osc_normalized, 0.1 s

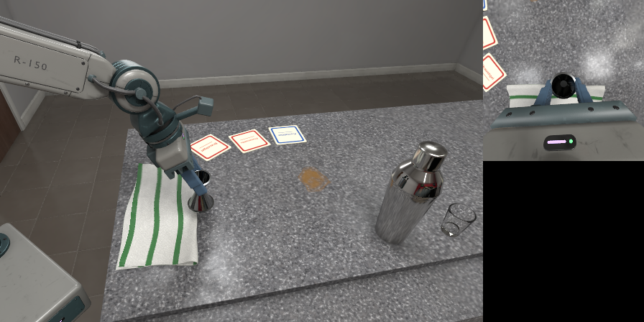R 308 446 105, 28 28 -92, 72 -70 0, 42. Camera 618 110 518, -41 66 -63, 83 55 3

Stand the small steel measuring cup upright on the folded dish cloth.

[-0.121, -0.040, -0.016, 0.000, 0.000, 0.000, 0.41]
